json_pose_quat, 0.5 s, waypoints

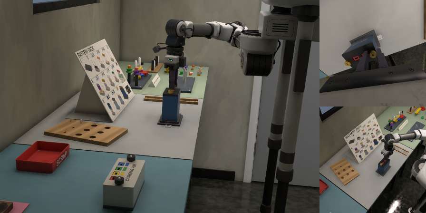R 552 -80 139, 0 1 -100, -19 -98 -1, 25. Base. Camera 381 1662 548, 12 -95 -28, -99 -14 4
{"arm": {"position": [0.552, -0.080, 0.139], "rotation": [0.004, -0.996, 0.094, -0.001], "gripper": 0.025}, "base": [0.000, 0.000, 0.000]}

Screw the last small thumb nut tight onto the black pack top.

{"arm": {"position": [0.551, -0.079, 0.139], "rotation": [0.002, -0.868, -0.496, -0.002]}, "base": [-0.001, 0.000, 0.000]}
